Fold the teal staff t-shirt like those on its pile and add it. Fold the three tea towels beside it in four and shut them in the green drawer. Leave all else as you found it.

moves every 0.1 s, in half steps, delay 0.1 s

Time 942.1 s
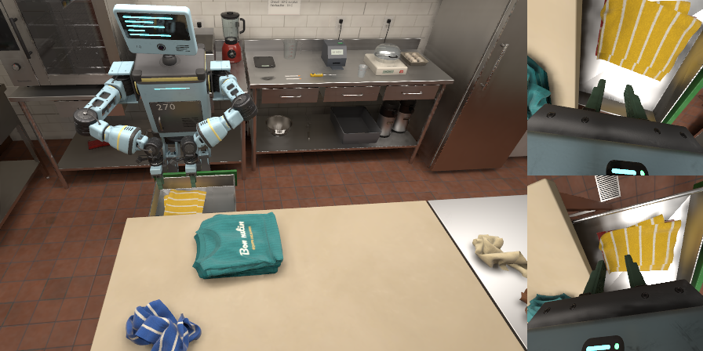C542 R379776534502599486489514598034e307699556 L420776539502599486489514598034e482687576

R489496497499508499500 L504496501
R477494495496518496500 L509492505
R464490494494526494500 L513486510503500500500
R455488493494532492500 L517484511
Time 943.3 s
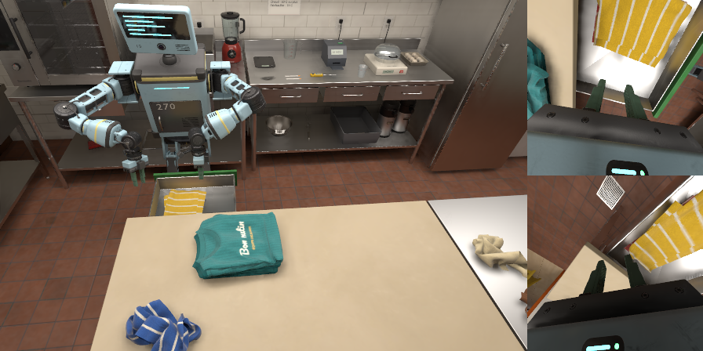C542 R354769531503596471553523582034e283697565 L430766545502600490488510599034e492681582

R450486491494534492500 L519482512
R450486491491534492500 L520482511503500500500
R447486491491536492500 L519482512
R449486493493536490500 L519482512503500500500
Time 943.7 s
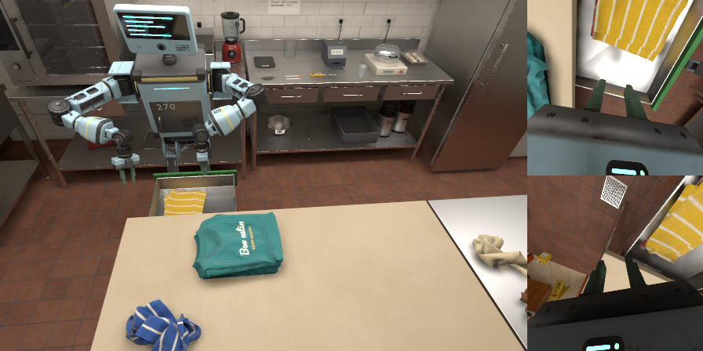C542 R343765529500594465574524563034e273697571 L435762547501600492488508599034e496679585

R449486493494536492500 L519482512503500500500
R449486493494536492500 L519482512503500500500
R449486493491536492500e471492528 L519482512
R449486493491536492500 L519482512501500501500
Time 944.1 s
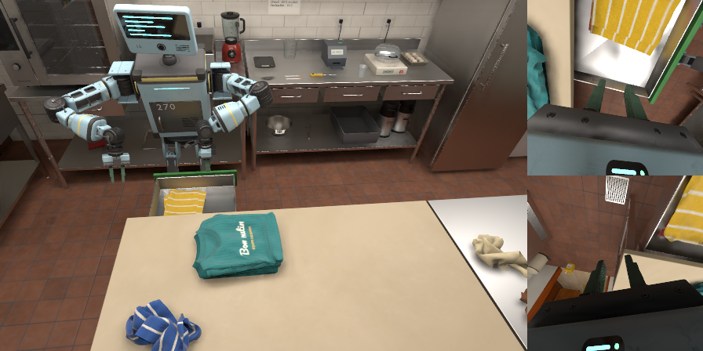C542 R331762528496592461590521538034e266697578 L439758550501600494488506599034e501677589

R449486493494534492500 L519482512504500501500
R446488493494536492500 L519482512
R447486491491536492500 L519482512
R449486493491536492500 L519482512503500500500
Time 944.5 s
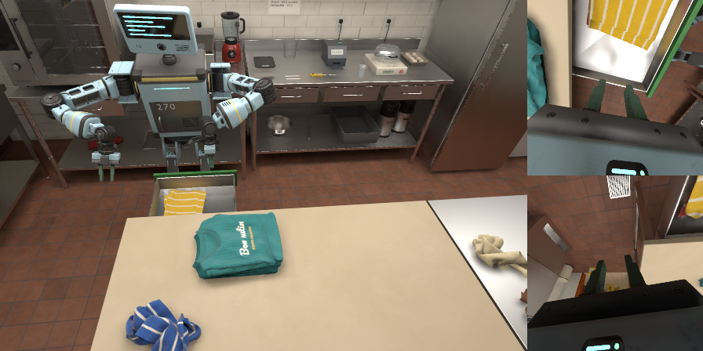C542 R320759526490590457598516511034e260696584 L443754553501600496488504599034e505675593

R448486494493536490500 L519482512
R448486494493534490500 L519482512503500500500e513486518
R448486494493534493500 L519482512503500500500
R448486494493536493500 L519482512503500500500
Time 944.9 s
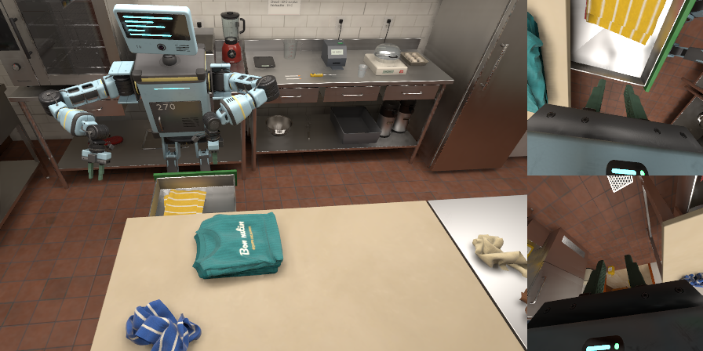C542 R308756525484588455598509483034e255696591 L447750555500600498488502599034e508673597

R449486493493536490500 L520482511503500500500
R450488494493534490500e488490522 L520482511
R459490497494528494500 L514486511503500500500
R472492498496520496500 L510490507
